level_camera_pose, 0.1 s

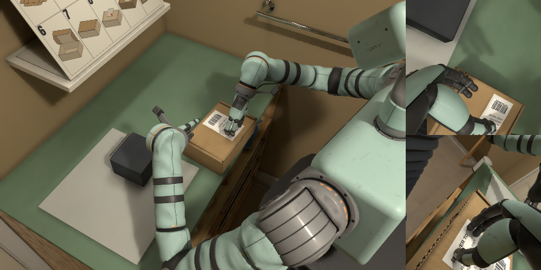R 127 791 675, 0 100 0, -57 0 -82, 31, tips 15 17 105, 17 61 105, 3 62 106. L -9 727 621, 59 19 79, 36 -93 -4, 49, tips 12 -9 105, 18 -70 105, 3 -70 105. Base. Camera 1695, 2 77 63, 100 -3 0
R532698419500600500443500418031t500500500i500500500m500500500 L498682405559519579536407496049t500500500i500500500m500500500 B500500500

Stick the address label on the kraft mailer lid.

R531696419500600500443500418032t499500500i500499500m500502500 L499679394559519578536407496057t500505500i500496500m500496500
